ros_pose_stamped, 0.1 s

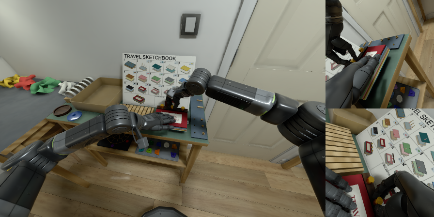R 594 -10 877, 1 5 -100, 81 58 3, 8, tips 9 35 123, 24 55 124, 6 61 125, -10 42 56, -22 42 51. L 453 55 832, 9 -8 -99, -67 73 -12, 30, tips 56 -104 75, 27 -143 96, 4 -153 102, -18 -145 98, -40 -123 85. Base. Head 4 33. Camera 171 7 1257, 73 6 -68, 7 -100 -1
right_pose: {position: {x: 0.5937, y: -0.0100, z: 0.8771}, orientation: {x: -0.456, y: -0.890, z: -0.023, w: 0.007}}
right_gripper: {position: 0.0080}
right_thumb: {thumb_x: 0.0088, thumb_y: 0.0351, thumb_z: 0.1230}
right_index: {index_x: 0.0238, index_y: 0.0548, index_z: 0.1244}
right_middle: {middle_x: 0.0063, middle_y: 0.0613, middle_z: 0.1252}
right_ring: {ring_x: -0.0104, ring_y: 0.0423, ring_z: 0.0563}
right_little: {little_x: -0.0219, little_y: 0.0418, little_z: 0.0514}
left_pose: {position: {x: 0.4533, y: 0.0554, z: 0.8317}, orientation: {x: -0.363, y: 0.930, z: -0.053, w: 0.027}}
left_gripper: {position: 0.0299}
left_thumb: {thumb_x: 0.0559, thumb_y: -0.1035, thumb_z: 0.0749}
left_index: {index_x: 0.0271, index_y: -0.1433, index_z: 0.0965}
left_middle: {middle_x: 0.0044, middle_y: -0.1535, middle_z: 0.1019}
left_ring: {ring_x: -0.0180, ring_y: -0.1450, ring_z: 0.0976}
left_little: {little_x: -0.0397, little_y: -0.1227, little_z: 0.0850}
base: {forward: 0.0000, left: 0.0000, turn_left: 0.000}
head: {pan: 0.068, tilt: 0.571}

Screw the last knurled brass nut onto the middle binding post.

right_pose: {position: {x: 0.5967, y: -0.0102, z: 0.8779}, orientation: {x: -0.542, y: -0.840, z: -0.022, w: 0.006}}
right_gripper: {position: 0.0000}
right_thumb: {thumb_x: 0.0251, thumb_y: 0.0565, thumb_z: 0.1146}
right_index: {index_x: 0.0216, index_y: 0.0476, index_z: 0.1212}
right_middle: {middle_x: 0.0050, middle_y: 0.0466, middle_z: 0.1183}
right_ring: {ring_x: -0.0103, ring_y: 0.0433, ring_z: 0.0553}
right_little: {little_x: -0.0214, little_y: 0.0412, little_z: 0.0520}
left_pose: {position: {x: 0.4513, y: 0.0577, z: 0.8213}, orientation: {x: -0.364, y: 0.931, z: -0.024, w: 0.010}}
left_gripper: {position: 0.0147}
left_thumb: {thumb_x: 0.0560, thumb_y: -0.1039, thumb_z: 0.0752}
left_index: {index_x: 0.0272, index_y: -0.1432, index_z: 0.0965}
left_middle: {middle_x: 0.0052, middle_y: -0.1330, middle_z: 0.1191}
left_ring: {ring_x: -0.0179, ring_y: -0.1444, ring_z: 0.0982}
left_little: {little_x: -0.0400, little_y: -0.1220, little_z: 0.0856}
base: {forward: 0.0000, left: -0.0001, turn_left: 0.000}
